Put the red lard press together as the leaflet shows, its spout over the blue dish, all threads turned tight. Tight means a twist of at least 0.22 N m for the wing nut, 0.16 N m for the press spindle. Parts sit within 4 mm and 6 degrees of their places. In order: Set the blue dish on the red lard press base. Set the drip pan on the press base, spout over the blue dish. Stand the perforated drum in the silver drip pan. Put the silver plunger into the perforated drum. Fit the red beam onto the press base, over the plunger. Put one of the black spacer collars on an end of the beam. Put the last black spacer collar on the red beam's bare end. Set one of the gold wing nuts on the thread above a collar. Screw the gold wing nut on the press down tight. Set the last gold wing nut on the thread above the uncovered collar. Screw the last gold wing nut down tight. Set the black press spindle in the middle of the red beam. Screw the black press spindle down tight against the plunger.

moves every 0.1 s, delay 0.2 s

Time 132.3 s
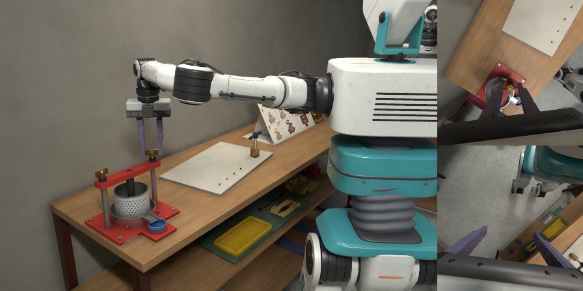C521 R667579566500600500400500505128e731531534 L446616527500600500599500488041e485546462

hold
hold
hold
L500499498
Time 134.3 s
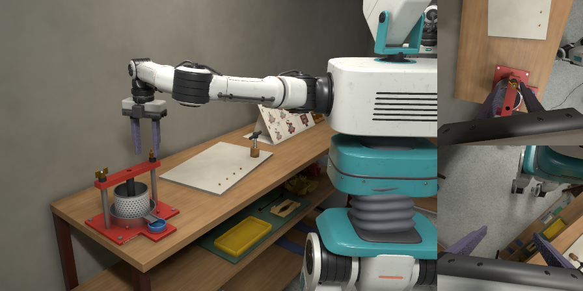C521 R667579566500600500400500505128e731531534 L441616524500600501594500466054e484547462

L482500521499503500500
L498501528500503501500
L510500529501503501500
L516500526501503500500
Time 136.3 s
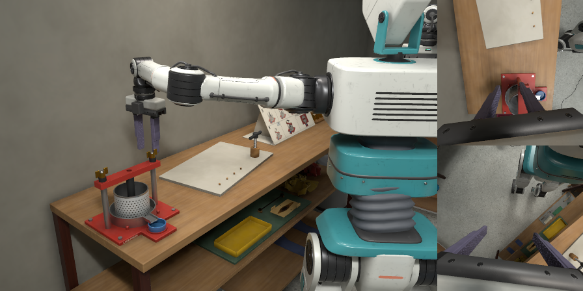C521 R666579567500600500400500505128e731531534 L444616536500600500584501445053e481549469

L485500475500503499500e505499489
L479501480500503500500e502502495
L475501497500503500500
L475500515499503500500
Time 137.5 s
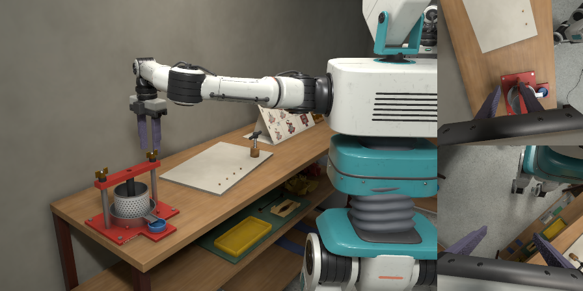C521 R666579567500600500400500505128e731531534 L445617536499600500575501434053e481548469

L482500478499503499500
L478500482499502500500
L482501493500503500500
L491501503500503500500
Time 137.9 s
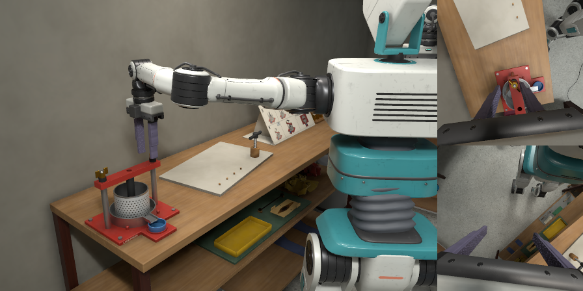C521 R666579566500600500400500505128e731531534 L439617525500600500572500431054e483549464

L507500502
L520500498
L521499498
L516499503
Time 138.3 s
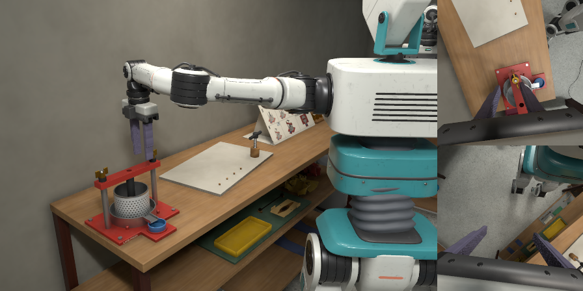C521 R666579567500600500400500505128e731531534 L442617526500600500570500429054e484548463

L508500505
L502501502
hold
L500500500500500500460
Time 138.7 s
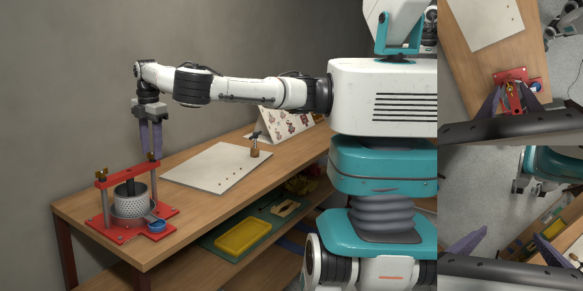C521 R666579567500600500400500505128e731531534 L446617527500600500571500429054e484547462

L500500500500500500460
L500500500500500500460
hold
L500500500500500500463
hold
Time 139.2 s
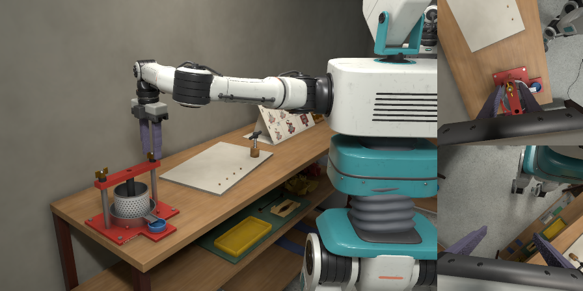C521 R666579567500600500400500505128e731531534 L446617527500600500571500429027e484547462

hold
hold
hold
hold
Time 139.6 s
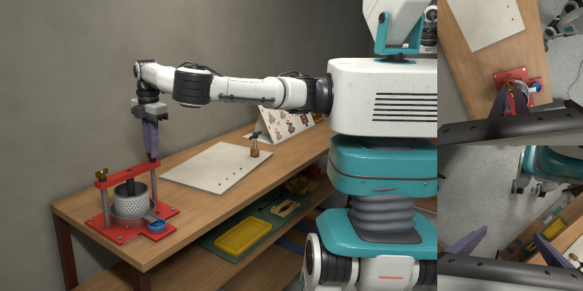C521 R666579567500600500400500505128e731531534 L446617527500600500571500429017e484547462

L500500500500503500500
L500500500500519500500e499505500
L500500500500535500500
L500500500500541500500
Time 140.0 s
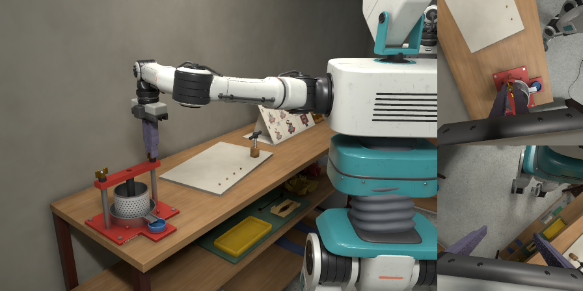C521 R666579567500600500400500505128e731531534 L446617527500600500561500421017e484548462

L500500500500542500500
L500500500500543500500e500504499
L500500500500541500500
L500500500500526500500
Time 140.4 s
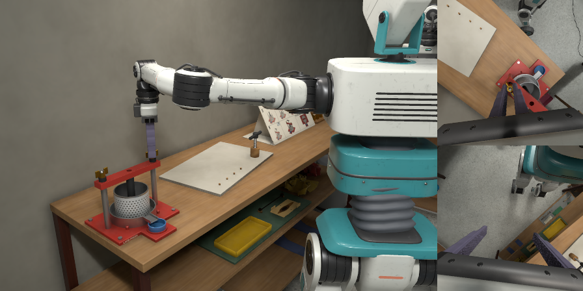C521 R666579567500600500400500505128e731531534 L446617527500600500502500400016e484549462

hold
L500500500500503500500
hold
hold
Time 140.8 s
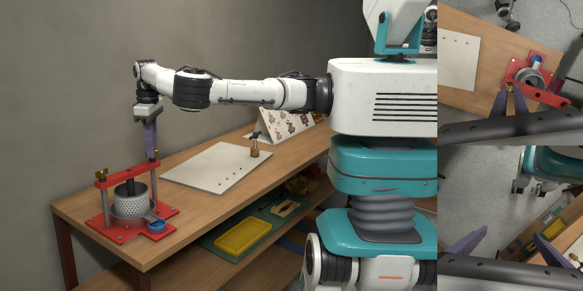C521 R666579567500600500400500505128e731531534 L446617527500600500481500402016e484550462

L500500500500502500528
hold
hold
hold
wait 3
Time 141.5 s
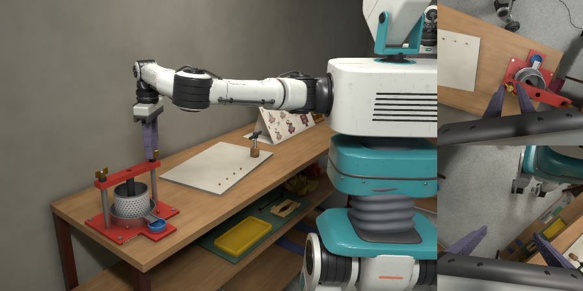C521 R666579566500600500400500505128e731531534 L446617527500600500480500402044e484550462

hold
L501494500
L501483500
L504476504500499500500
L508475510500498500500e497499506
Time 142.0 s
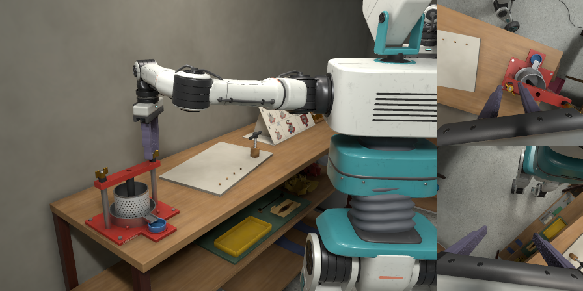C521 R666579567500600500400500505128e731531534 L446615527500600500479500402044e484549462

L516482519500497500500e495501510
L525493528500495500500e493501515
L531501535499493500500e491502521
L534505539500491500500e490504525
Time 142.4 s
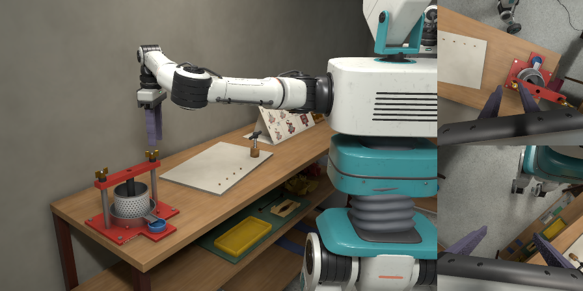C521 R666579566500600500400500505128e731531534 L452606533500600501483501401044e482549466

L535506540500490499500
L534506540500490499500
L535507541501489500500
L535507541501488500500
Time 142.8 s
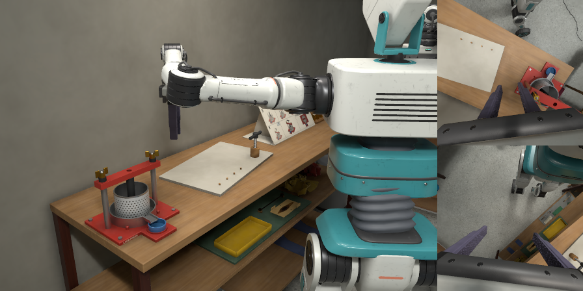C521 R666579566500600500400500505128e731531534 L467608550500600500497500400044e478551479

L535506541500488499500
L535506540500488499500
L535507540501488500500
L535507540501487500500
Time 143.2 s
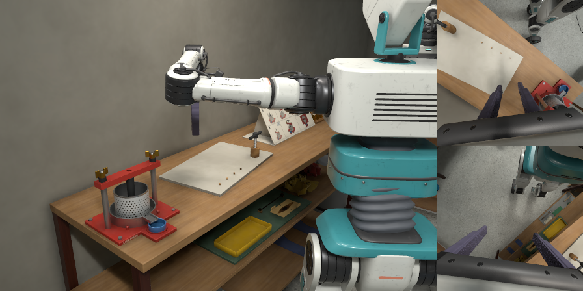C521 R666579566500600500400500505128e731531534 L482611569500600499515499401044e475556498

L535506541501487500500
L534506541500487500500e511513549
L535506540500487500500
L535506540501488500500
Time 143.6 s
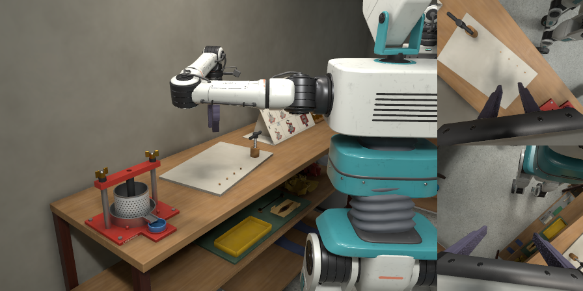C521 R666579567500600500400500505128e731531534 L498614587500600500534500406044e478563519

L535507540501488500500
L535507541501489500500
L535507541501490500500
L535506540501490500500
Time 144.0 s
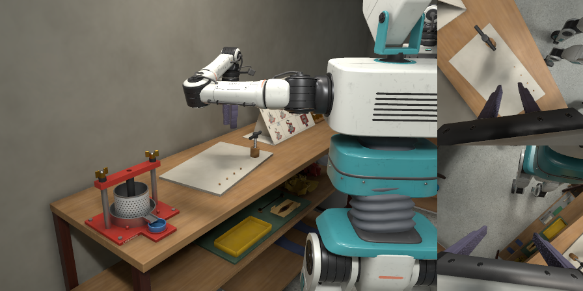C521 R666579566500600500400500505128e731531534 L513616605500600500551499414044e488568540

L534506540501490500500
L533507540501491500500
L529511535501493500500
L522515527501495500500
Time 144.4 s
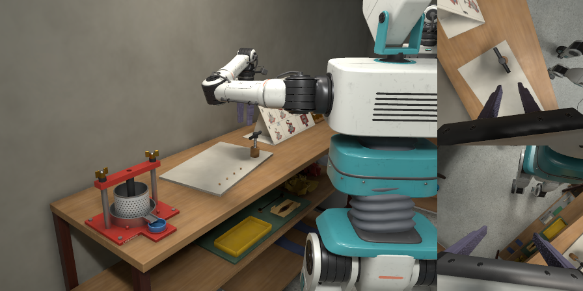C521 R666579566500600500400500505128e731531534 L529619623500600499564499423044e504569557

L514516517501497500500
L507514509
L503510504501499500500
hold
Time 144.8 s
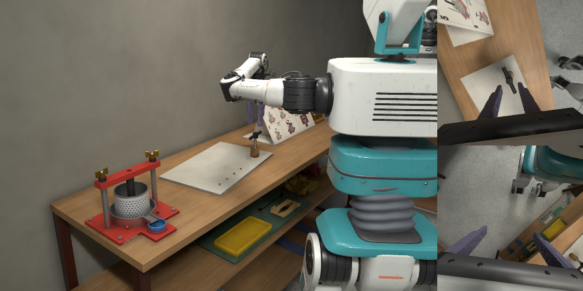C521 R667579567500600500400500505128e731531534 L538625633500600499569499427044e513570563

hold
hold
hold
hold
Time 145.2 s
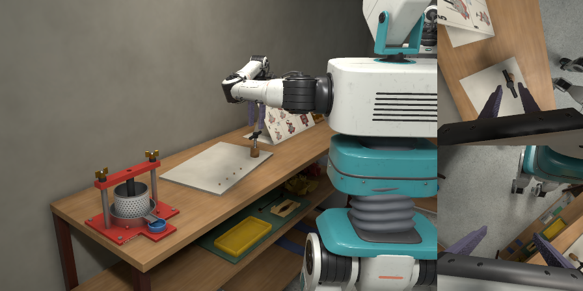C521 R666579566500600500400500505128e731531534 L538627633500600500569500428044e513571563

L499510500
L498519499
L498524499
L499523500
L500518500
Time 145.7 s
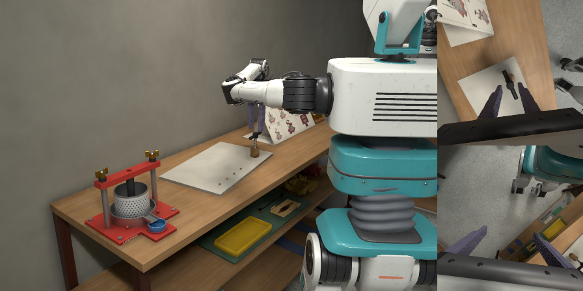C521 R666579567500600500400500505128e731531534 L538633633500600500569500428044e513574562

L500511500
L500505500
L500502500
hold
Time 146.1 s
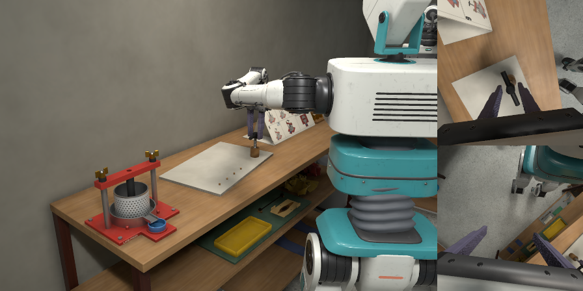C521 R666579567500600500400500505128e731531534 L537640633500600500569500428044e513576562

L500500500500500500460
L500500500500500500460
L500499500500500500460
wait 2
L500500500500500500475
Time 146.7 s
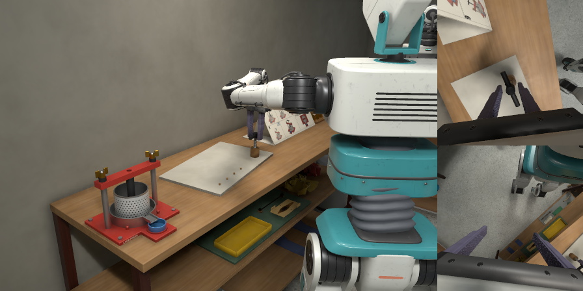C521 R666579567500600500400500505128e731531534 L537640633500600500569500428036e513576562

hold
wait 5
L500490500
L500477500
L500463500
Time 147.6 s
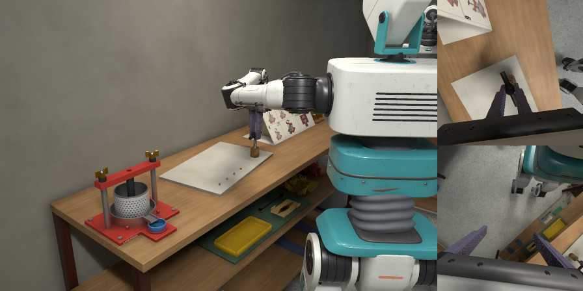C521 R666579567500600500400500505128e731531534 L537639633500600500569500428023e513575562

L500455498500499500500
L497457494500497500500
L493465487500496500500
L487478476500495500500
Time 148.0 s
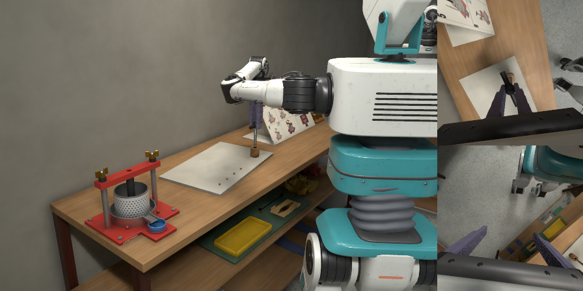C521 R667579567500600500400500505128e731531534 L537621632500600500571500429023e512568563

L481489466500494500500e466498474
L476497458499492500500e461497466
L474499455499491499500e462497462
L473500454499491499500
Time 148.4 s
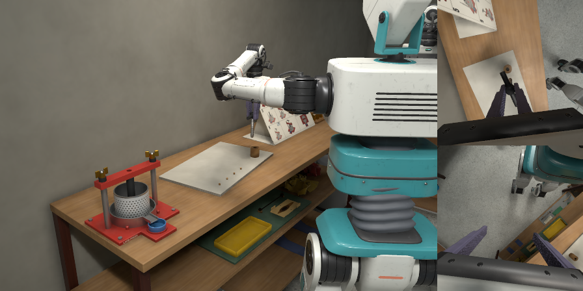C521 R666579567500600500400500505128e731531534 L531615621500600501576501435023e498566552

L473500455499490500500
L472501455499489500500
L471501456499489499500
L470499457499489499500
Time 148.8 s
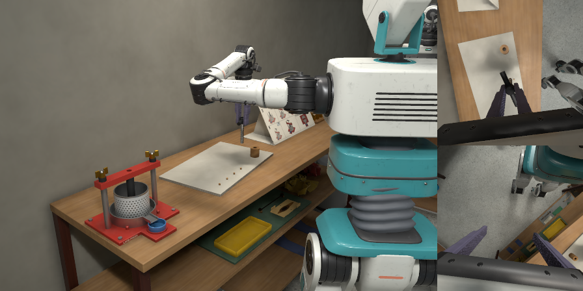C521 R666579567500600500400500505128e731531534 L519615601500600501585501447023e484565533

L469498457499488500500
L469495458499487500500
L469490459499488500500
L469485461499488500500
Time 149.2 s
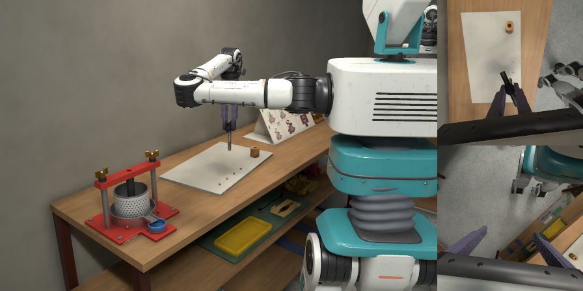C521 R666579567500600500400500505128e731531534 L505614581500600501593500463023e476560510

L469481463499487500500
L469478464500487500500
L468478464500488500500
L467478464499488500500
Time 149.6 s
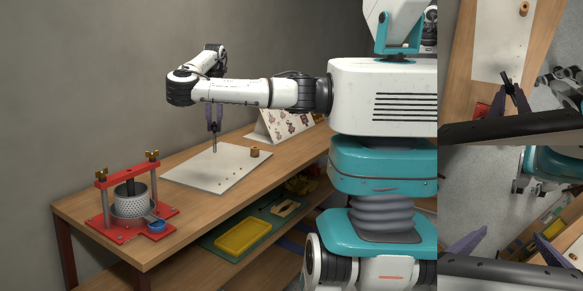C521 R666579567500600500400500505128e731531534 L491607564500600500598500482023e476554489

L467478465499487500500
L467479466499488500500e512480466
L466479466500488501500e516469468
L466478467500489501500e518467473
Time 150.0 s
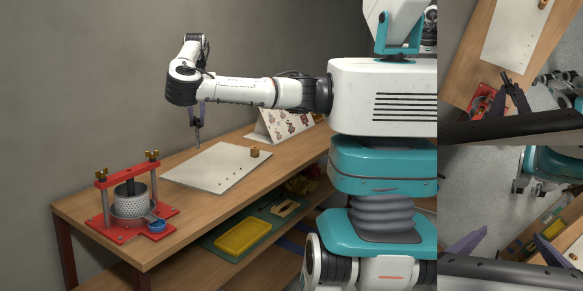C521 R666579567500600500400500505128e731531534 L477598548501600501600499501023e480547474

L465479468500489501500e518470479
L463482468499489501500e516476484
L462486467500490501500
L461492467500491500500
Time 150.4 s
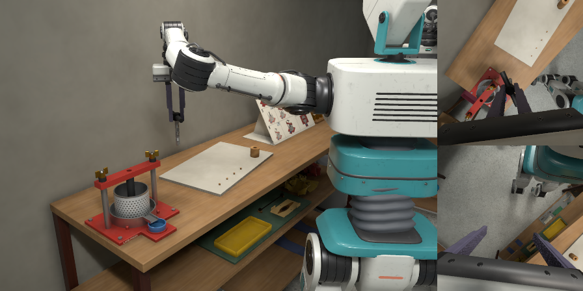C521 R666579566500600500400500505128e731531534 L461589534500600500598500519023e487535464

L460497467500491500500
L460501468499492501500
L462505471499493501500
L469511477499494501500
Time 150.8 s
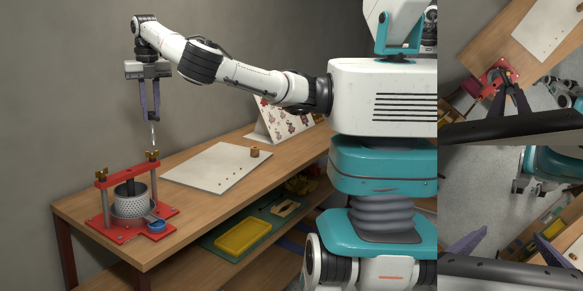C521 R666579567500600500400500505128e731531534 L444586519501600501595499533023e489534461

L478516484499496501500
L487515491500498501500
L494511496500498500500
L498505499
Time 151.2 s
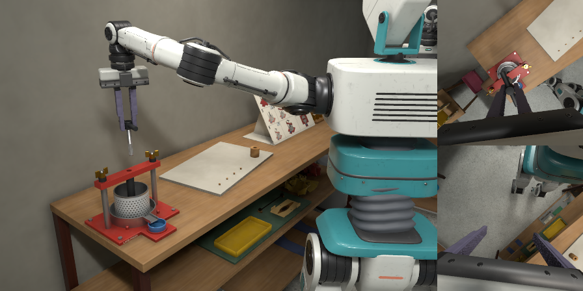C521 R666579567500600500400500505128e731531534 L432591510500600500592500540023e488536461

hold
hold
hold
hold
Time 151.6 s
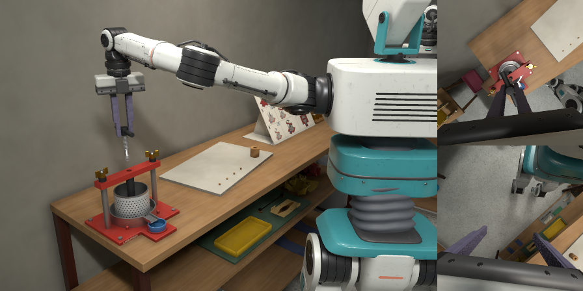C521 R666579567500600500400500505128e731531534 L431593509500600500591500541023e488536461

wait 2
L501505500
L502511499
L502512499
L501510500
L500509500
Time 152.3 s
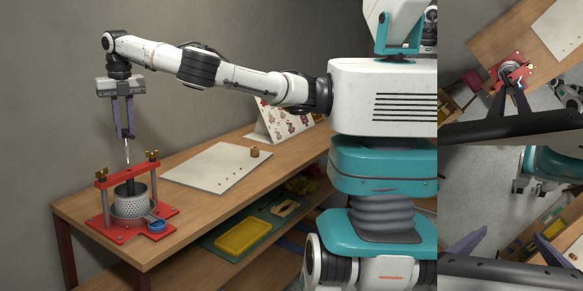C521 R666579567500600500400500505128e731531534 L431597509500600500591500541023e488537460

L500508500
L501507500
L501506500
L500503500
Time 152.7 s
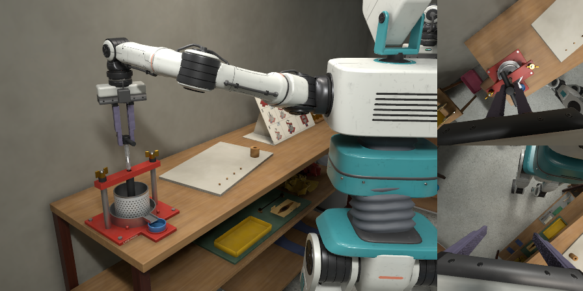C521 R666579567500600500400500505128e731531534 L431601509500600500591500541023e488538460

hold
hold
L500502500500523500500e499507498
L500502500500546500500
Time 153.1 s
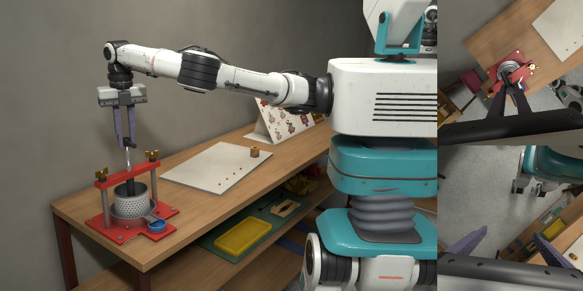C521 R667579567500600500400500505128e731531534 L432602509500600500591500541023e488538460

L500501500500553500500
L500502500500550500540
L500502500500532500540
L500502500500511500540
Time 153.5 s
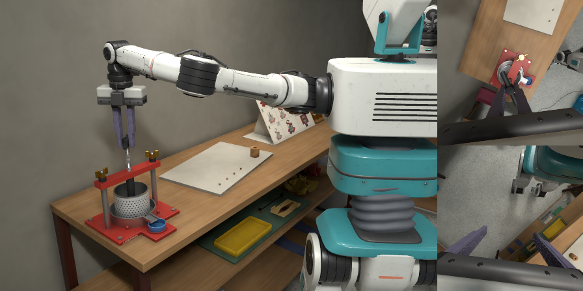C521 R666579567500600500400500505128e731531534 L431602509500600500596500470023e487541459

L500501500500502500540
L500499500500500500540
hold
L500500500
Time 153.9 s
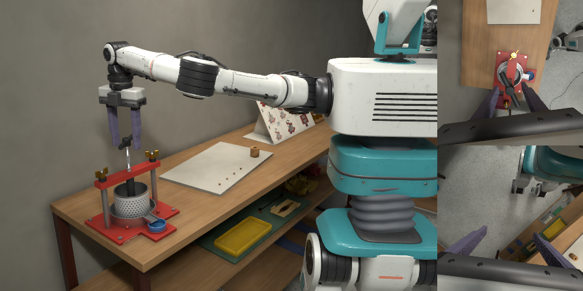C521 R666579566500600500400500505128e731531534 L432602509500600500592500461063e487541459

hold
L497500499
L482499493
L467499487e489507517
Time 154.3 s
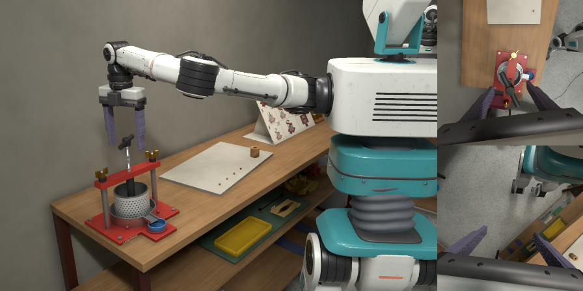C521 R666579567500600500400500505128e731531534 L431602509500600500592500461090e487541459

L463500490500497500500
L466501497500494501500
L473501508499493501500
L481501520500493501500
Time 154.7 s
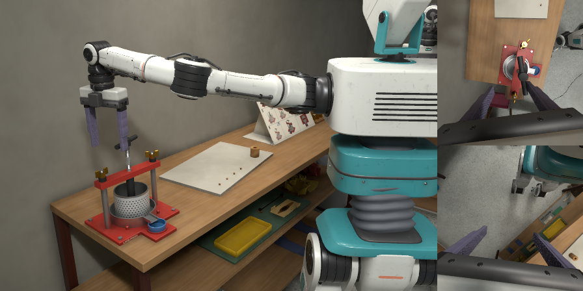C521 R666579567500600500400500505128e731531534 L417602505501600501594499465090e482544470

L493501530500493501500
L505501532500492501500
L517500527500492501500
L525500516500493500500
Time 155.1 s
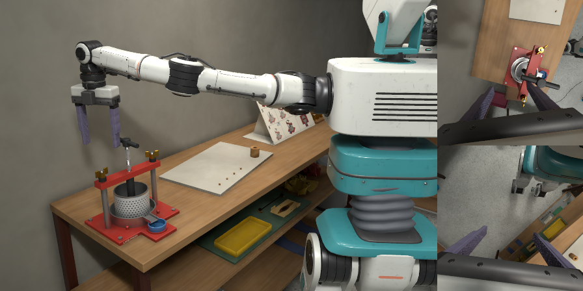C521 R666579567500600500400500505128e731531534 L413602516500600500597500476090e478545480

L528500499500493500500
L526500485500493500500
L519500471500493499500e514497467
L509501463500493499500e513501471
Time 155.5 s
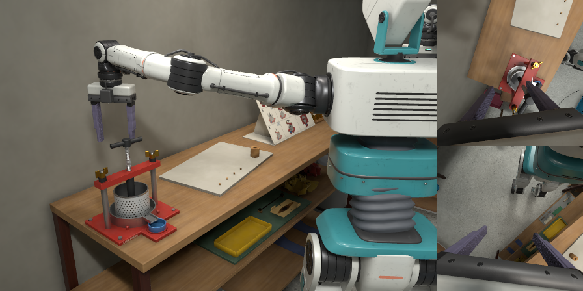C521 R666579567500600500400500505128e731531534 L424602517499600500599501487090e482542469

L495501462500492499500
L484501467500493499500
L476501479500493499500
L471501493500493500500
